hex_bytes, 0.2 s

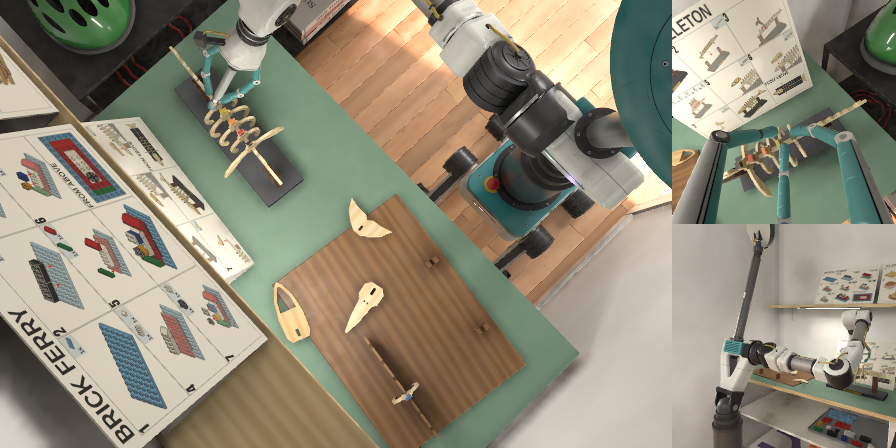R -240 1273 398, -45 84 -30, 25 44 86, 21, tips 0 -17 199, 15 9 199, -14 8 199. Base. Camera 1468, 0 99 12, 100 0 0

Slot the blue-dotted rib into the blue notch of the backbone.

69C6A3780800800800E11800800800800800800800800800800800800
